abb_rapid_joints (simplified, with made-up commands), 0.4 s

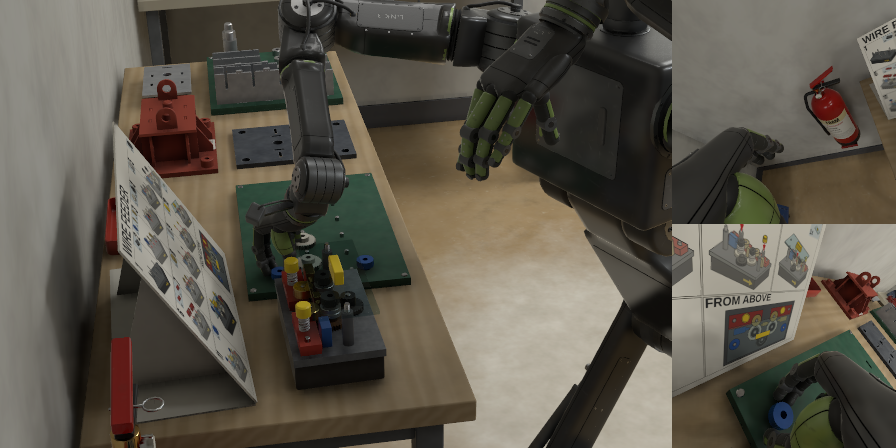R joints 102 40 -129 108 -108 91 -26, 437 -295 890, -1 0 -100, 11 -99 0, 31, tips 15 24 124, 23 69 126, 7 70 126, -10 42 61, -22 40 55. L joints 128 54 -80 113 95 -100 60, 403 211 1278, 0 0 -100, -100 0 0, 96, tips 15 12 123, 21 -106 124, 4 -106 125, -13 -107 122, -28 -104 102. Torso joints 447. Base. Camera 1109 1028 1766, -45 -76 -47, -85 53 -4
T_ROB_R: MoveAbsJ [101.6,39.7,-129.0,108.2,-108.3,90.6,-25.6], v10, fine, tool0;
T_ROB_R: g_MoveTo 30.6;
T_ROB_R: Set_thumb [15.3,23.7,124.5];
T_ROB_R: Set_index [23.3,68.6,125.6];
T_ROB_R: Set_middle [6.8,70.1,125.8];
T_ROB_R: Set_ring [-9.7,42.0,60.8];
T_ROB_R: Set_little [-21.6,39.8,54.9];
T_ROB_L: MoveAbsJ [128.1,53.8,-79.6,112.7,95.1,-100.2,59.6], v10, fine, tool0;
T_ROB_L: g_MoveTo 96.0;
T_ROB_L: Set_thumb [15.0,12.0,123.1];
T_ROB_L: Set_index [21.1,-105.6,124.2];
T_ROB_L: Set_middle [4.0,-106.2,125.3];
T_ROB_L: Set_ring [-12.5,-106.9,121.5];
T_ROB_L: Set_little [-28.1,-104.4,102.2];
Set_torso [446.8];
Set_base [0.0,0.0,0.0];

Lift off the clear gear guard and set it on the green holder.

T_ROB_R: MoveAbsJ [105.3,41.1,-127.8,110.6,-106.5,92.9,-27.7], v80, fine, tool0;
T_ROB_R: g_MoveTo 31.1;
T_ROB_R: Set_thumb [15.4,23.2,124.5];
T_ROB_R: Set_index [23.6,69.8,125.6];
T_ROB_R: Set_middle [6.8,70.4,125.9];
T_ROB_R: Set_ring [-9.7,41.9,63.3];
T_ROB_R: Set_little [-21.6,39.8,57.4];
T_ROB_L: MoveAbsJ [128.2,53.8,-79.6,112.8,95.1,-100.3,59.6], v10, fine, tool0;
